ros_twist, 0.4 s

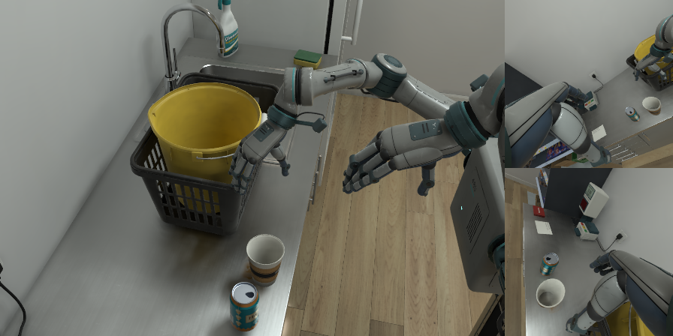R 593 6 290, -7 7 -100, 80 60 -1, 93, tips 15 -10 122, 21 103 119, 4 105 123, -12 106 120, -28 102 98. L 392 250 549, 13 0 -99, -99 0 -13, 93, tips 15 10 122, 21 -103 119, 4 -105 123, -13 -106 119, -28 -102 98. Camera 537 826 1100, 7 -72 -69, -99 -10 1

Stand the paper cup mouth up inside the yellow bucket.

right_twist: {linear: {x: -0.017, y: 0.113, z: -0.197}, angular: {x: -0.11, y: 0.20, z: -0.15}}
right_gripper: {position: 0.093}
right_thumb: {thumb_x: 0.000, thumb_y: 0.000, thumb_z: 0.000}
right_index: {index_x: 0.000, index_y: 0.000, index_z: 0.000}
right_middle: {middle_x: 0.000, middle_y: 0.000, middle_z: 0.000}
right_ring: {ring_x: 0.000, ring_y: 0.000, ring_z: 0.000}
right_little: {little_x: 0.000, little_y: 0.000, little_z: 0.000}
left_twist: {linear: {x: 0.000, y: 0.000, z: 0.000}, angular: {x: 0.00, y: 0.00, z: 0.00}}
left_gripper: {position: 0.093}
left_thumb: {thumb_x: 0.000, thumb_y: 0.000, thumb_z: 0.000}
left_index: {index_x: 0.000, index_y: 0.000, index_z: 0.000}
left_middle: {middle_x: 0.000, middle_y: 0.000, middle_z: 0.000}
left_ring: {ring_x: 0.000, ring_y: 0.000, ring_z: 0.000}
left_little: {little_x: 0.000, little_y: 0.000, little_z: 0.000}
